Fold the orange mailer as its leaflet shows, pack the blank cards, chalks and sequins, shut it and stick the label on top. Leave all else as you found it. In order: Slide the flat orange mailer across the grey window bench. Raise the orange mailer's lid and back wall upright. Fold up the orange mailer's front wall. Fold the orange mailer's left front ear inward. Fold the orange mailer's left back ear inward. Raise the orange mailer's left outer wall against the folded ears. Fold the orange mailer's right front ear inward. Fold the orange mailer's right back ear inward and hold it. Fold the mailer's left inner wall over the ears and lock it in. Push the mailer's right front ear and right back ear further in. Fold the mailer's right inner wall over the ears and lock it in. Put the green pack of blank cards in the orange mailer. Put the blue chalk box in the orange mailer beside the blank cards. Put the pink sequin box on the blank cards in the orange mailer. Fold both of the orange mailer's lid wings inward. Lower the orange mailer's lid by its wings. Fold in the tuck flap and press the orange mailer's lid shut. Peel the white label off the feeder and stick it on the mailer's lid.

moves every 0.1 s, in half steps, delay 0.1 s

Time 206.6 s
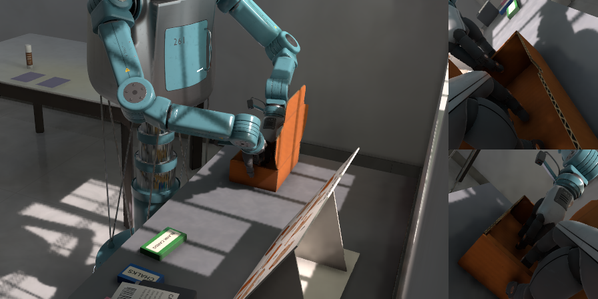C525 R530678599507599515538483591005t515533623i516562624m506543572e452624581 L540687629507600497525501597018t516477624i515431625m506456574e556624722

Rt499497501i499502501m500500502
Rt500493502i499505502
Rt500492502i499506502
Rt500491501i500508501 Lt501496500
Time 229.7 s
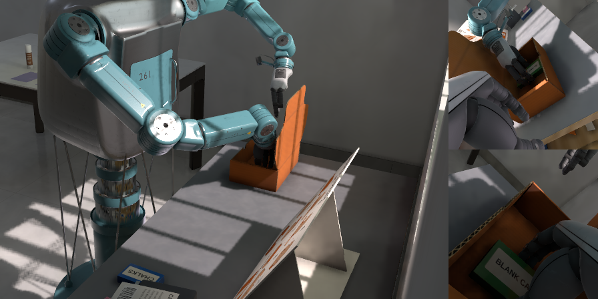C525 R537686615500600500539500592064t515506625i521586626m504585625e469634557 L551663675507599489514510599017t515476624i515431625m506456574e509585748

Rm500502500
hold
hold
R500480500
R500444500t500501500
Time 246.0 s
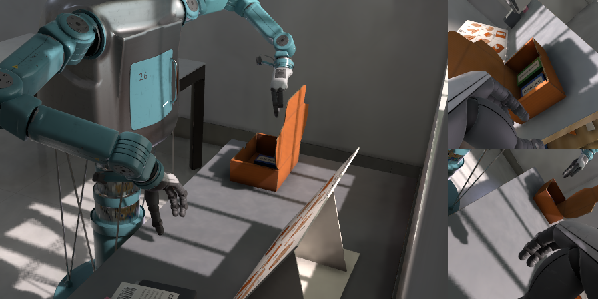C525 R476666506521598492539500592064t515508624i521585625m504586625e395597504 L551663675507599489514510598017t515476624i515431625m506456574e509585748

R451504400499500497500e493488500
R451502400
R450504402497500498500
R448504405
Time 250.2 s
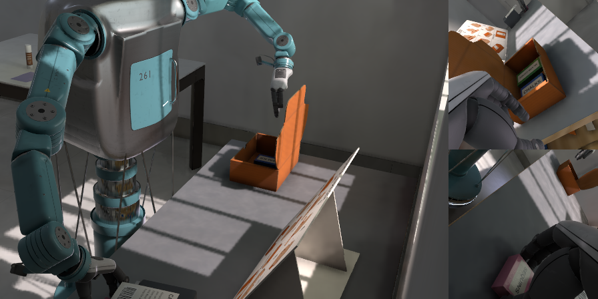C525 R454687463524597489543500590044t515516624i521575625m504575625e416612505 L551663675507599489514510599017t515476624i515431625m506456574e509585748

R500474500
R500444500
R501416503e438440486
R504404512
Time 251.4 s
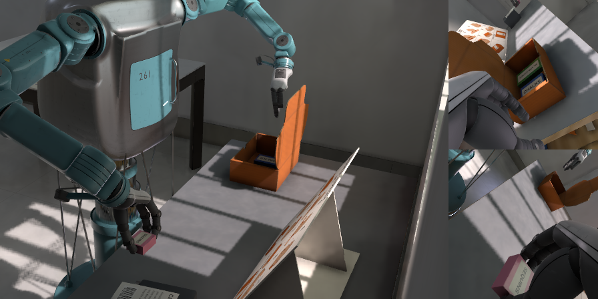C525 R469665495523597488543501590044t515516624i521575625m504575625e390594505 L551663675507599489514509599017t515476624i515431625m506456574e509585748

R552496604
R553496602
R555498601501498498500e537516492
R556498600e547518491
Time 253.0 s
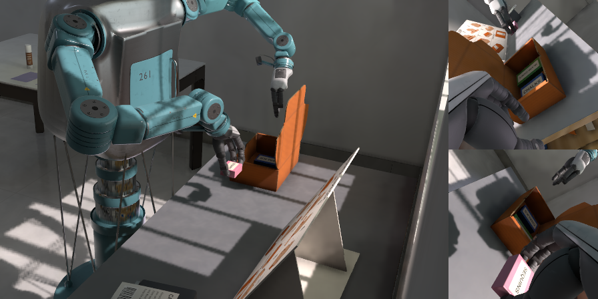C525 R516664578523597490540500592044t515516624i521575625m504575625e447614514 L551663675507599490514509599017t515476624i515431625m506456574e509585748

R555496599
R555496599
R555494599
R556496597
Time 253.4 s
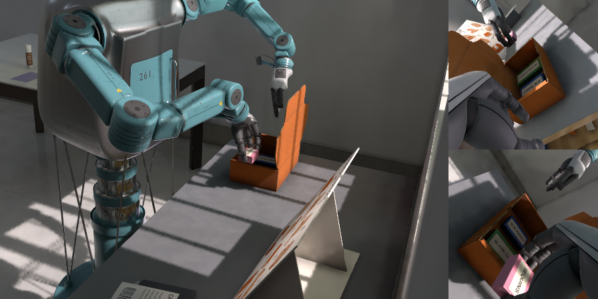C525 R528663599523597490540500592044t515516624i521575625m504575625e464617529 L551663675507599490514509599017t515476624i515431625m506456574e509585748

R546514582500498500500e554504573
R535530561e536508560
R520526533
hold
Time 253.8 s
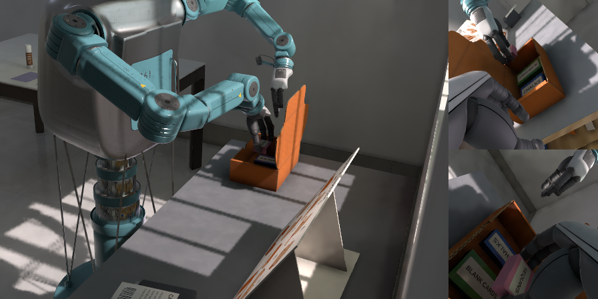C525 R537666615523597490539501592044t515516624i521575625m504575625e473618542 L551663675507599490514509599017t515476624i515431625m506456574e509585748

R500502500501500498500
hold
hold
R500526500
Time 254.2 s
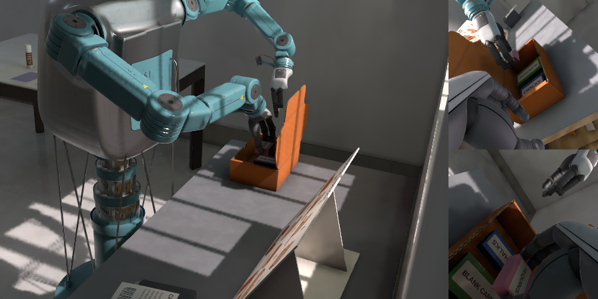C525 R537667615524597490539500592044t515516624i521575625m504575625e473618542 L551663675507599489514509599017t515476624i515431625m506456574e509585748

R500552500
R500562500t502521496i499487497
R500554500
R500542500
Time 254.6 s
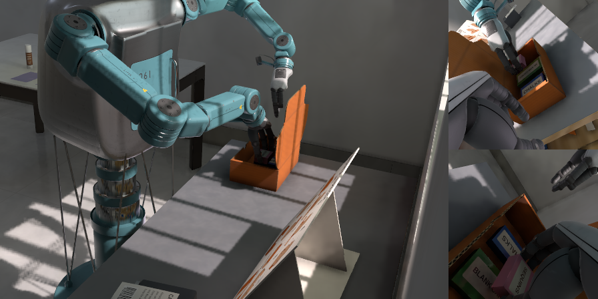C525 R537676615524597490539500592044t516516624i521575625m504575625e471624544 L551663675507599489514509599017t515476624i515431625m506456574e509585748

R500532500
R500518500
hold
hold
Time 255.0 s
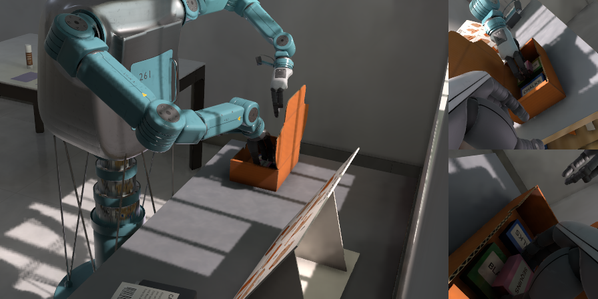C525 R537682615524597490539500592044t516516624i521575625m504575625e470626545 L551663675507599489514509599017t515476624i515431625m506456574e509585748

hold
hold
hold
R501498498
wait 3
Lt500501500i500498500m500500501
Rt500521496m501493498 Lt500509502i500489502m499499512
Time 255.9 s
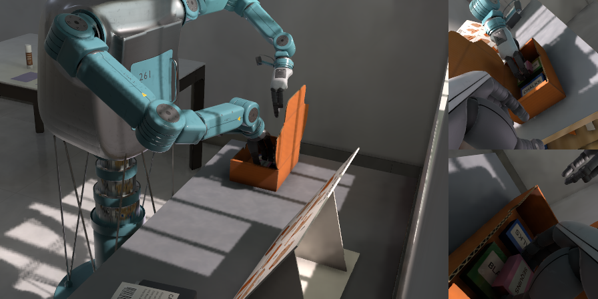C525 R537682615524597490539500592044t516516624i521575625m504575625e470626545 L551663675507599489514510598018t515476624i515430625m506456574e509585748

Lt500521502i501478502m498490532
Lt500530499i504471499m497461546
Lt500527497i502479498m498441536
Li505486497m500457518
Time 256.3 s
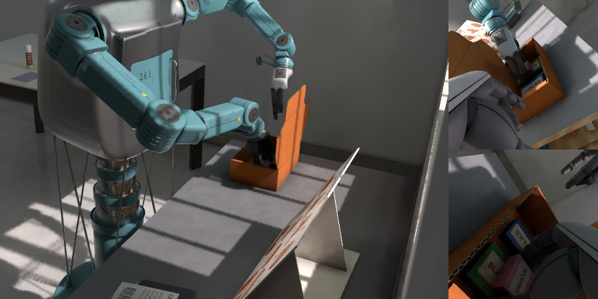C525 R537682615524597490539500592044t515516624i521575625m505575625e470626545 L551663675507599489514509599079t515505625i518400626m503421623e509585748

Lm501476501
Lm501489499
Lm500493499
hold
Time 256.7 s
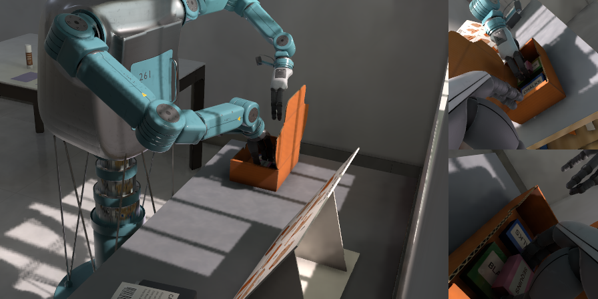C525 R537682615524597490539500592044t515516624i521575625m505575625e470626545 L551663675507599489514510598096t515512623i521394624m504395625e509585748

hold
Rt501515498i500491499m500495499 L509490501501510498500t500492501i500507501m500504500
Rt500504500i500497500m500498500 L519482500499522497500t500486501i500513501m500509500
Rt500499500i500501500m500501500 L522478499499526497500t500484501i500515501m500512500
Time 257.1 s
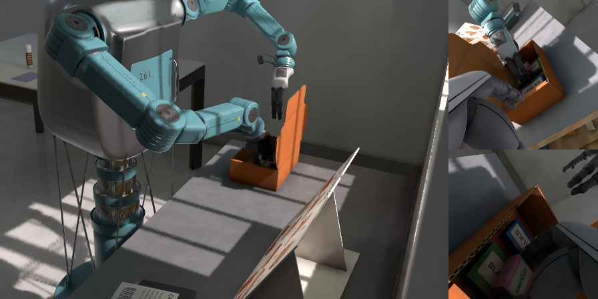C525 R537682615524597490539500592045t515515624i521575625m504576625e470626545 L553661675507599489522509597089t515505624i521402625m504399625e510587747

R500496500t500499500i500501500m500501500 L522476499500526496500t500487500i500512500m500512500
R500474500t500499500i500502500m500502500 L522476499500528496500t500487500i500512500m500512500
R500448500t500498500i500502500m500502500 L523478497500528496500t500487500i500511500m500512500
R498430496t500495500i500506500m500507500 L523478497499526497500t500494500i500505500m500512500
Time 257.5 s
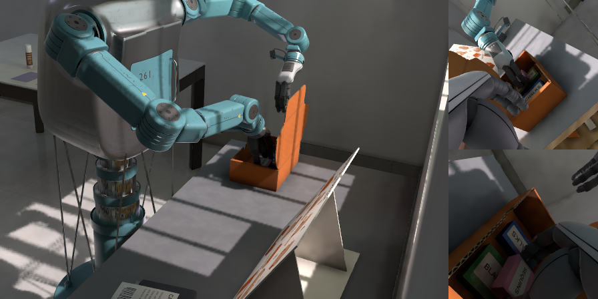C525 R537678615524597490539500592050t515513624i521577625m504578626e471625544 L556657675507599487538509592060t515490624i521417625m504412625e513591745

R495422490500498500500t500494500i500508500m500508500 L521478496499526497500t500496500i500505500m500505500
R486428477500492500500t500496500 L520480494502526497500t500498500m500505500
R478442463501484503500e492460455 L522482490502526497500t500497500i500504500m500501500
R469458446501474503500 L522484487500526496500t501484497i499511498m500506499
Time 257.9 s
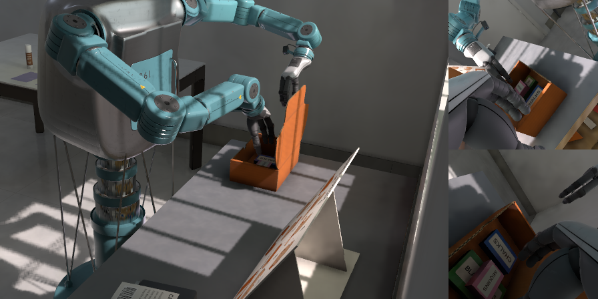C525 R534662611524597491534500594063t515508624i521585625m504586626e471616537 L561652674507599486557507582046t515483624i521423626m504422625e519599739

R464468436501468503500 L520484486500528496500t500497500i500503500m500501500
R460474427500466504500 L517486487500528496500t500503500i500497500m500501500
R461478425500466504500 L518486485500526496500
R467478424500466504500 L519486484500526496500
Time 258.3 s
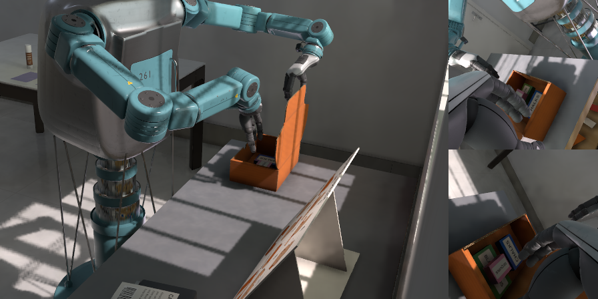C525 R527656597524597497511500599063t515508624i521585625m504586626e463612525 L565649671507598484572506569041t515481624i521425625m504424625e525604732

R475474422501466505500 L518488483502526497500
R491470422501466505500 L519488481502526497500
R507468427500466504500 L519488481499526497500
R527466437500466504500 L519488481499526497500
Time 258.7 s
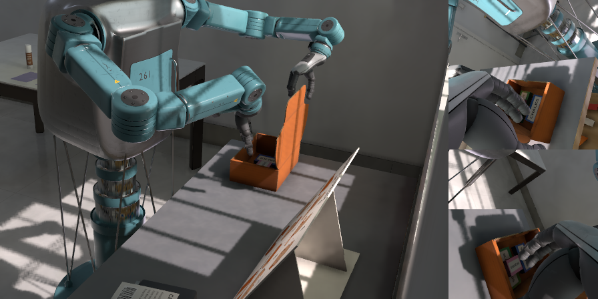C525 R524650581521598503487500599063t515508624i521585625m504586626e460608521 L569646667506598483584504554043t515482624i521424625m504424625e531606723

R541466448501466503500 L518488483500526496500
R556472466501466503500 L519488481500526496500
R561478481498468503500 L518488483502526497500
R541488494499478502500 L511494490501516498500
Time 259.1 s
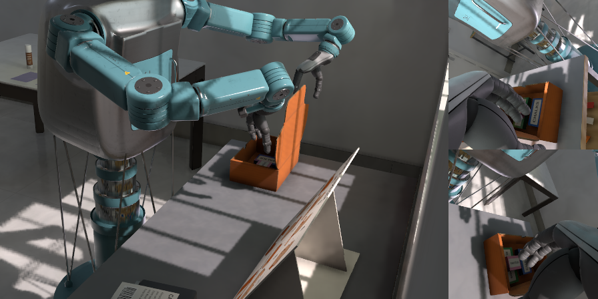C525 R534644573518598509463498593063t515508624i521585625m504586626e471602529 L573644663505598482593502537043t515482624i521424625m504424625e537606713

hold
R503500499
L498498499
hold
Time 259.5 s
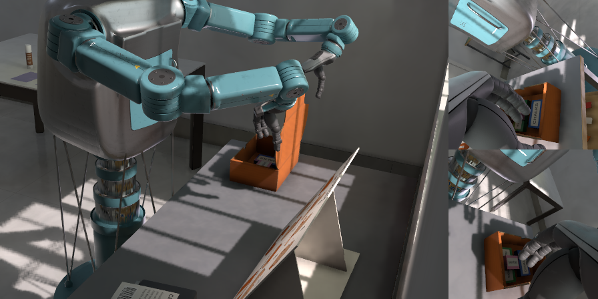C525 R536643573517598509460498591063t515508624i521585625m504586626e473601532 L573643662505598482594501535043t515482624i521424625m504424625e537606712

R506508518499502502500t500506500i500495500m500495500 L494506482e502494501
R517518545500504500500 L481518454e504496493
R525524562i500495500m500495500 L475524438e503506488
R525522562t500504500i500495500m500495500 L476524439e504512482
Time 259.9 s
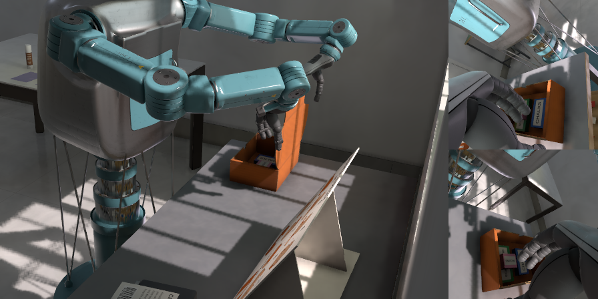C525 R539646581517598509461498592053t515513624i521581625m504581626e476602537 L570646655506598482594501535043t515482624i521424625m504424625e538606711

R522520553t500504500m500495500 L477520446
R521520550t500503500i500498500m500498500 L478518447
R517516538503508499500t501515498i500490499m500495499 L483514459497492501500
R508506521505520499500t500503500i500498500m500498500e491506488 L491508480495480501500
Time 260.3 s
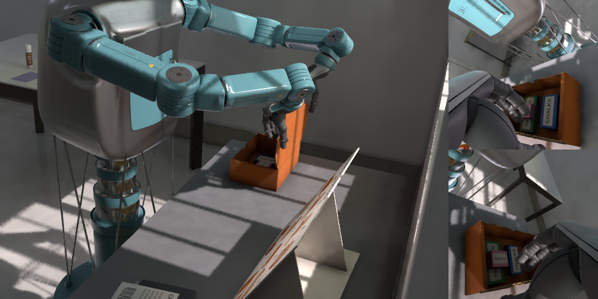C525 R543650591517598509463498593041t516519624i521575625m505576625e480604545 L566650644506598482593501537043t515482624i521424625m504424625e538609707

R501500505508530495500t500498500i500502500m499500500 L496500495492470502500
R499498502508534495500m500502500 L497496501491466504500
R499498502509534496500i500502500 L497498501490464505500
R499498502509534496500 L497500501491464504500
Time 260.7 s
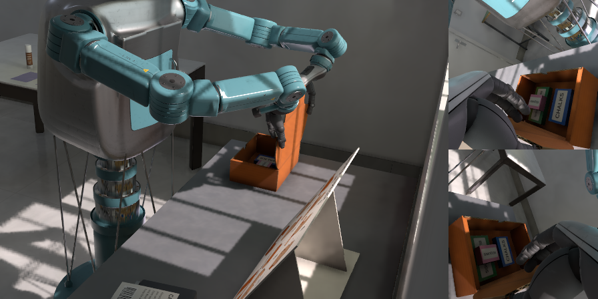C525 R544650592521597509482494598043t515518624i521576625m504576625e477606539 L565650644508597478584505554043t515482624i521424625m504424625e536610713

R496498502509534496500t500499500 L496498500491466504500
R493498503510534495500 L492498502491466504500
R492498505510534495500m499500500 L491498504489466503500
R491498506509534496500 L489498503489466503500t500500501
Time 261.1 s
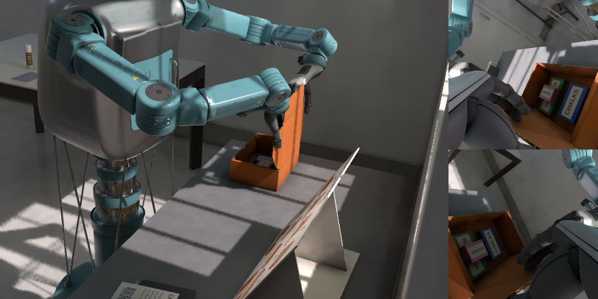C525 R543650593527596510509487599045t514517624i521576625m505577625e468610530 L564650644512596474565512575044t515483624i521424625m504423625e530610724

R490498508509534496500m499499500e473502472 L488496500491466504500
R492498509509534496500e474500473 L488498500490464505500
R493498508509534496500m499499500e477500477 L489498498490464505500t502499500m499500500
R494498510509534496500t503501500 L489500498491464504500t503499500
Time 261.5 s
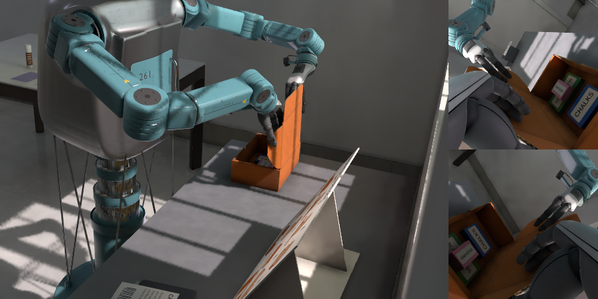C525 R541649594532594508532481593045t513516624i521576625m505576625e463610525 L562649644515595471544519588045t513483625i521424625m505423625e524607732

R494496513510534495500 L489498495489466503500
R493498515512534496500t504501501 L485498493489464503500t504499500
R495498516511536497500m499501500 L485498491491464504500
R499498518509536496500t505502500 L486498489491464504500t505499500
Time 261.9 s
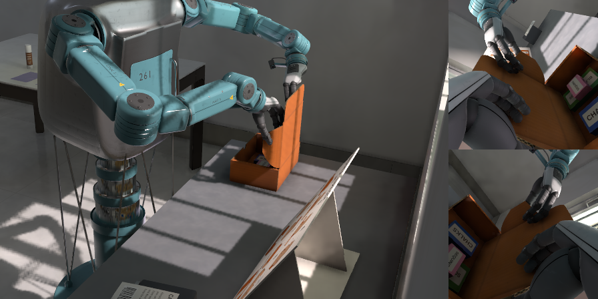C525 R540649597536593506552474581045t513516625i521576625m504575625e460613523 L559649642521593470521526594044t513484624i521424625m504425625e519602739

R500498516507528497500m499502500 L488498488492474502500m499498501
R499498509505514499500t505503500 L492500493495486501500t505498500
Rm499503500 Lt505498500m499498501
R502500501t504503500
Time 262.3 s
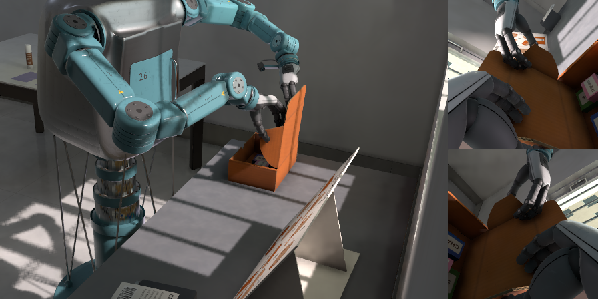C525 R540648599539592505561470573044t515517625i521576625m504575625e459618525 L558649641524592469509529595045t515484624i521424625m504424626e517600740

hold
L500500500
Rm500503501
Lt503497500
R499502502496500502500t501501499i500495500m501496500 L498500499503502499500t500499500i500504500m500506499
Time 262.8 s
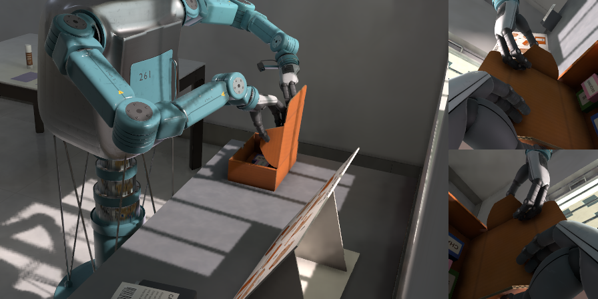C525 R540648599539592505561470573044t516517625i521576625m504577625e459618525 L558649641524592469509529595045t516483625i521424625m504424626e517600740

R500502504492496505500t500501500 L497502498507506500500
R499502506489492507500i500495500m500495500 L495502497513510498500t499500500i500504501m501506500
R499502506488490509500t500501500i500495500m500495500 L495502497515510498500i500504500m501505500
R497502505488488509500t500501500i500496500m500495500 L495502497515510498500i500505500m500505500
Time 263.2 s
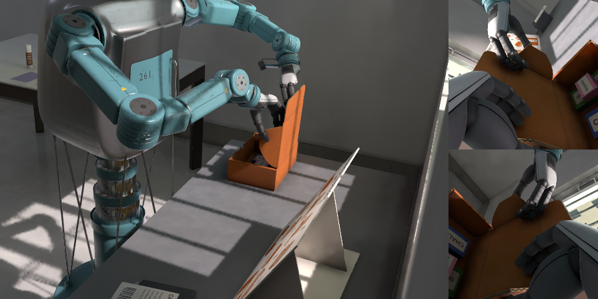C525 R540649600535594501559478578040t515516625i521570625m504571625e463614526 L557649641523594475515522596040t515485625i521428626m504431625e519601739

R499502506488488509500i500495500m500495500 L493502496515510498500i500506500m500505500
R498502508488490509500i500495500m500495500 L495500497514510497500i500505500m500505500
R498502508488490509500i500495500m500495500 L495502497514510497500i500506500m500505500
R499502506488490509500i500495500m500495500 L494502499515510498500i500506500m500505500
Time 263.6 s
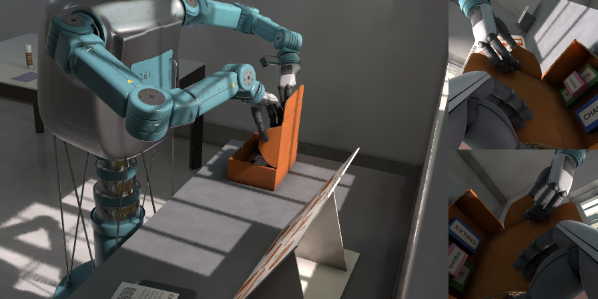C525 R539649601529596495553489584035t514514625i521564625m504564625e467610528 L556650641524596483522511597035t514486625i521435626m504437625e522604736

R497502505488490509500i500495500m500495500 L493502496515510498500i500506500m500505500
R497500505491492506500i500495500m500495500 L495500497511508497500i500506500m500505500
Ri500495500m500495500 L497500498505504499500i500506500m500505500
Ri500495500m500495500e504490500 Li500506500m500505500
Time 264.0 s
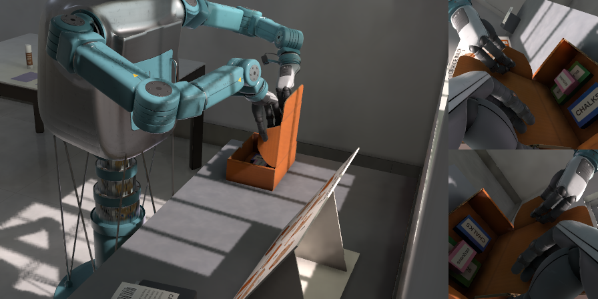C525 R539650601525596490549496587030t514513625i521558625m504558625e470607530 L555650640525596490528503596028t514487625i521443626m504444626e524605733

Ri500495500m500495500 Li500506500m500505500
Ri500494500m500495500 Lt501490499i500504498m500501499
Rt501510499i500497499m500499499 Lt502480497i499508496m500503498
Rt502520497i499492496m500497498 Lt502471494i499512493m500505496
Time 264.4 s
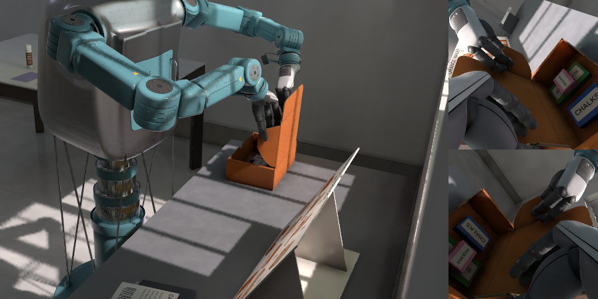C525 R539650601525596490549496587023t515514625i521551626m504553625e470606530 L555650640525596490528503596016t515481624i521451624m504448624e524605733

Rt502529494i499488494m500495497 Lt502473493i499511494m500506497
Rt502527493i499489494m500494497 Lt502479493i499509496m501507497
Rt502522493i499491496m500492497 Li499510497m501506499
Ri499489496 Lt502482494i498512496m500506499
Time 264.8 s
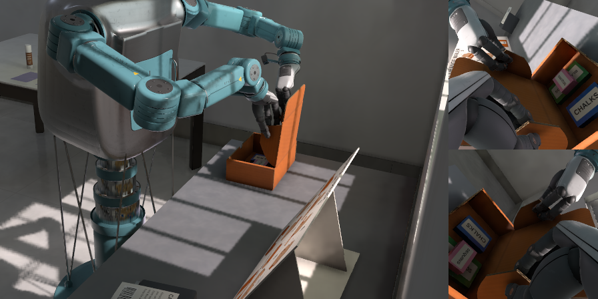C525 R539650601525596490549496587000t516532622i520545622m504546622e470606530 L555650640525596490527503596000t516468622i520456622m505454622e524605733

Rt502519494i498487495m501495499 Lt502481494i498513495m500506499
Rt502520494i498486494m501494499 Lt502478493i498514493m500507498
Rt502522493i498486493m501493499 Lt502475492
Rt502524492m500494498 Lt503474491i498511494
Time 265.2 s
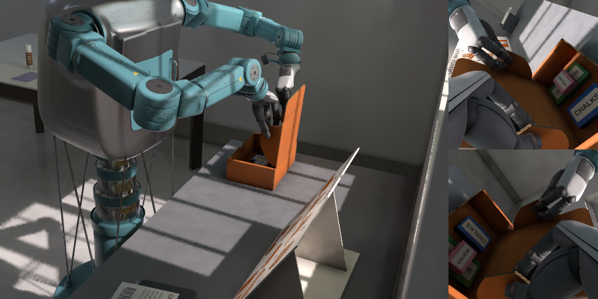C525 R539650601525596490549496587000t516530624i521542623m505544624e470606530 L555650640525596490527503596000t515470624i521459622m504456624e524605733

hold
L500500500
hold
R499502502498500499500 L499502502499500497500
R487508506494500487500 L485508505494500487500
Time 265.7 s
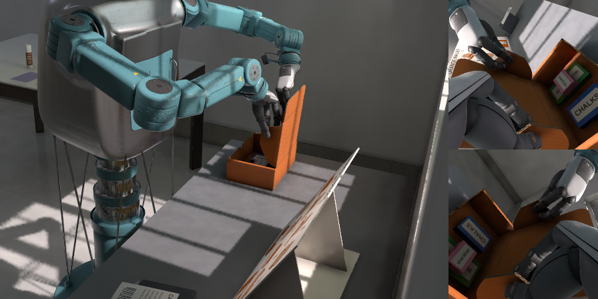C525 R539650601525596490549496587000t515530624i521542623m503544624e470606530 L555650640525596490528503596000t515470624i520458623m503456624e524605733

R474516512488500474500 L473514509490500475500
R466520514486500468500 L465520511488500469500
R467524515486500468500 L467524513487498467500
R468526514487500467500 L469526512487498467500
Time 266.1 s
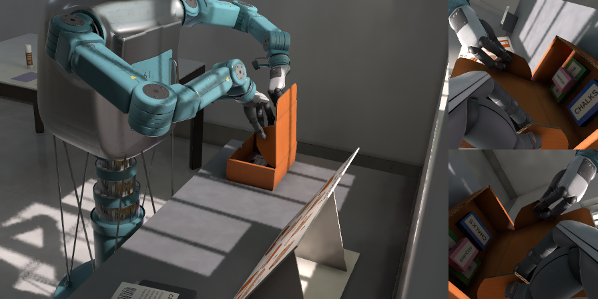C525 R534652603541589483548495588000t515530624i521542623m503543624e466612528 L550652642541589483528505596000t515470624i520458623m504456624e517599741

R471528513487500467500 L469528512486500468500
R475528510488500469500 L473526509487502471500
R479526508490500475500 L476526509488502474500
R481526507490500475500t503525491m502495497 L480526506490500475500i498513493
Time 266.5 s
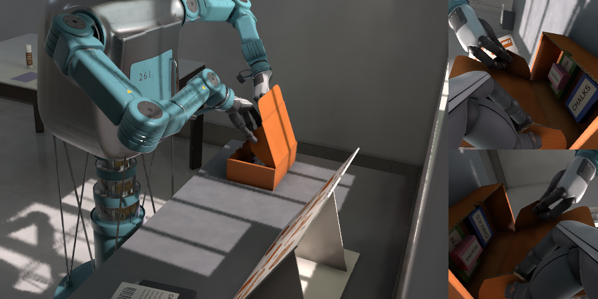C525 R529656606560576475546492588000t515530624i521542623m503543623e461622529 L545657644560576476529507595000t515470624i520458623m504456624e512596745

R481528507490502475500 L480528506490500475500e483518508
R483530508491502473500 L481528505490500475500e476534509
R484534507489500472500 L482532506488500474500
R484538507486500468500e466544514 L484536507485500470500
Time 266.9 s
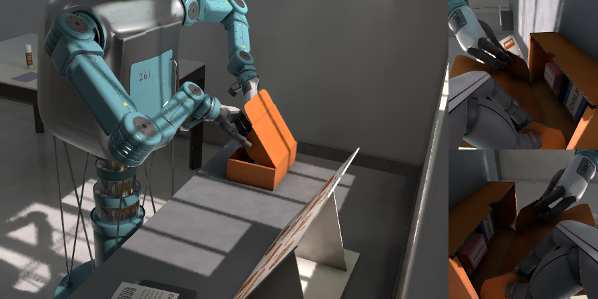C525 R526661607572562470546490588000t515530624i521542623m507543623e455632532 L542661645573562470531509595000t516470624i521458623m504457623e508602747

R485542505485500467500 L484538507485500467500
R488542504486500468500 L487540506486500468500e429576506
R491530504490500478500 L492530505492500479500e447554503
L496514502
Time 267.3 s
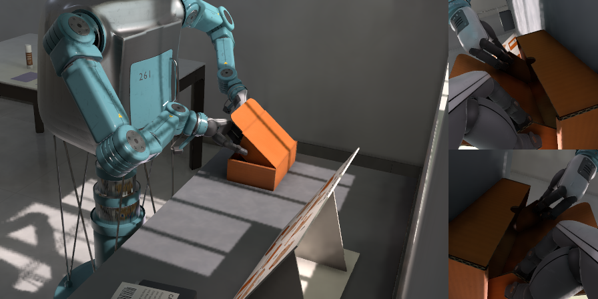C525 R523668608584541465543489589000t515530624i521542623m507543623e449640536 L539668646584541465534511593000t516470624i521458623m504457623e495615748

R500506500
Rt504525491m499494497 L500502500500500500500
hold
hold
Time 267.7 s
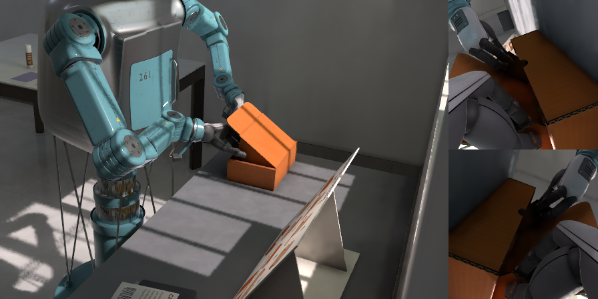C525 R523668608585539464543489590000t515530624i521542623m504543623e448640536 L539669646585539464534511593000t516470624i521458623m504457623e495616748

Rt503516495i499493496m501497498
Rt500503499i500499499m501499499
Rt500499500i501500500m501501500
Rt500499500i501501501m501501500
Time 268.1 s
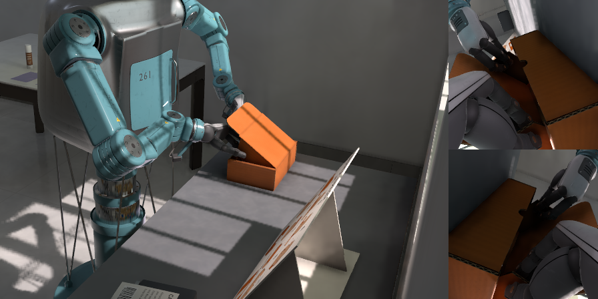C525 R523669608585539464543489590000t515529624i520543623m504544623e448640536 L539669646585539464534511593000t516470624i521458623m504457623e495616748

Rt501499500i500502501m500502500
Rt501499500i500502501m500503500
Rt501495500i501512502m500512501
Rt501490500i501520503m500516501
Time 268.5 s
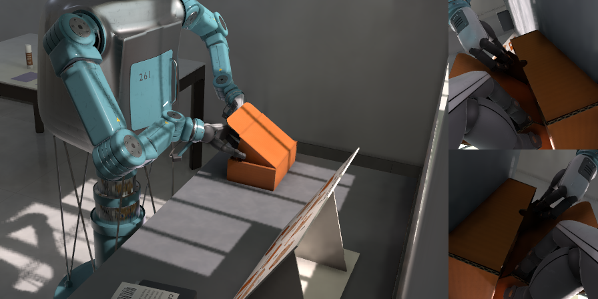C525 R523669608585539464543489590006t515525624i521545624m504547623e448640536 L539669646585539464534511593000t516470624i521458623m504457623e495616748

Rt501484499i500523502m500518501
Rt500484500i500521500m500518501
Rt499485500i500522499m500519501
Rt499485500i500522499m500523500
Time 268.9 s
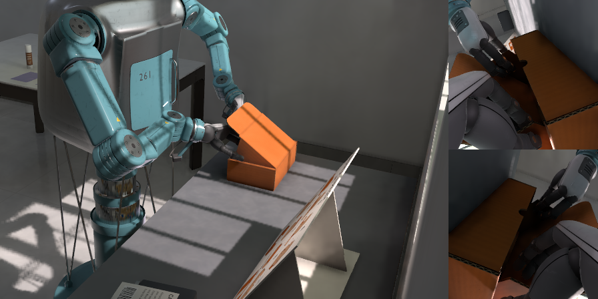C525 R523669608585539464543489590047t516508624i521572626m504569625e448640536 L539669646585539464534511593000t515470624i521458623m504457623e495616748

Rt500485500i500521500m500523500
Rt500486499i500518500m500522500
Ri500515499m500518500
hold
